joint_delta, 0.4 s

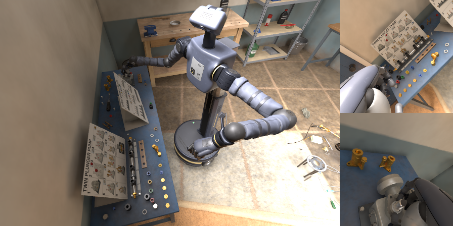R joints 1 39 24 87 15 -71 44, 458 -635 885, 11 5 -99, 47 -88 1, 13, tips 18 27 107, 18 66 108, 6 45 62, -10 42 56, -22 42 51. L joints 111 99 -94 109 104 -72 -19, 420 460 1153, 0 0 -100, -88 48 0, 23, tips 17 -21 106, 16 -73 108, 6 -44 74, -10 -40 66, -21 -39 60. Torso joints 771. Base. Camera 685 697 1860, -29 -57 -77, -87 49 -4

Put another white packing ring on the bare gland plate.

R500501501502501497500505t500497500i500503500m500500501r500500500l500500500 L500500500500500500500501t500500500i500500500m500500500r500500500l500500500 B500500500
